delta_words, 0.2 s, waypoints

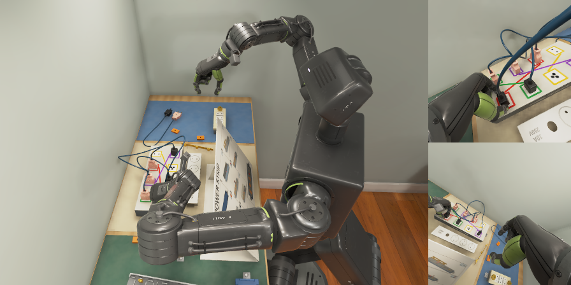R -19 594 867, -2 100 -1, -100 -2 9, 29, tips 15 16 124, 15 77 125, 6 44 75, -10 41 65, -21 39 59. L -169 904 643, 6 96 29, 100 -4 -7, 10, tips 18 -29 124, 16 -64 125, 7 -45 63, -10 -43 56, -22 -42 51. Base. Camera 1768, 0 70 72, 100 -1 0

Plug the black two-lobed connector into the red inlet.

R right 0 tipaway 0 open 1t500500500m500500500r500500500l501500500 L right 3 down 11 near 2 tipright 1 close 10t502464485i506534484m500500500r500500500l500500500 B500500500
